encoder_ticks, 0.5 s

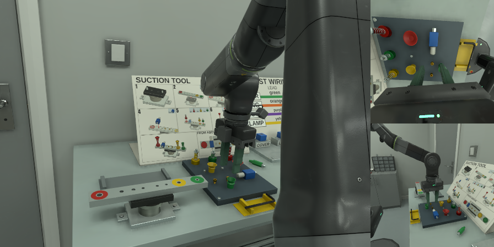R joints 12 33 81 0 66 -112, 536 -172 66, 0 0 -100, -99 -16 0, 39. Torso joints 374. Base. Camera 18 194 364, 88 -38 -29, -37 -92 7
2189,2424,2968,2047,2800,778,39,374,0,0,2048

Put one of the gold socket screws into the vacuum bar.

2190,2427,2972,2049,2794,1445,25,374,0,0,2048
